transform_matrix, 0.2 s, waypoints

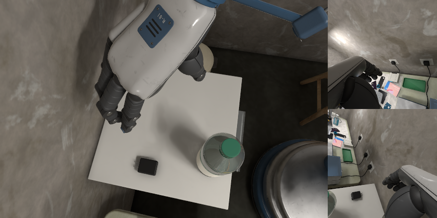R 552 -595 1151, 0 0 -100, 100 0 0, 136, tips 21 -15 175, 30 148 177, 6 149 178, -18 150 173, -40 147 146. L 821 -148 1218, 0 0 -100, -100 0 0, 136, tips 21 15 175, 30 -148 177, 6 -149 178, -18 -150 173, -40 -147 146. Camera 616 -457 1531, -14 -29 -95, -83 55 -5
right matrix: -0.001 1.000 -0.001 0.552 1.000 0.001 0.000 -0.595 0.000 -0.001 -1.000 1.151; gripper: 0.136; thumb: 0.021 -0.015 0.175; index: 0.030 0.148 0.177; middle: 0.006 0.149 0.178; ring: -0.018 0.150 0.173; little: -0.040 0.147 0.146
left matrix: 0.001 -1.000 -0.001 0.821 -1.000 -0.001 0.001 -0.148 -0.001 0.001 -1.000 1.218; gripper: 0.136; thumb: 0.021 0.015 0.175; index: 0.030 -0.148 0.177; middle: 0.006 -0.149 0.178; ring: -0.018 -0.150 0.173; little: -0.040 -0.147 0.146

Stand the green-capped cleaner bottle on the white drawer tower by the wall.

left matrix: 0.001 -1.000 -0.001 0.821 -1.000 -0.001 0.001 -0.148 -0.001 0.001 -1.000 1.217
